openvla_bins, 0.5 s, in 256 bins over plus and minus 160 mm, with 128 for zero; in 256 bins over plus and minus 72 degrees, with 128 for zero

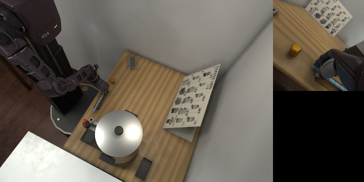R -206 -6 1267, -5 46 88, 89 42 -17, 7, tips 13 28 104, 20 47 106, 6 48 105, -8 34 51, -18 33 46. Base. Camera 1152, 5 -47 -88

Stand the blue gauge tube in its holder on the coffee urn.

137 117 89 132 130 127 0 128 128 128 128 128 128 128 128 128 128 129 126 128 129 126 128 128 128
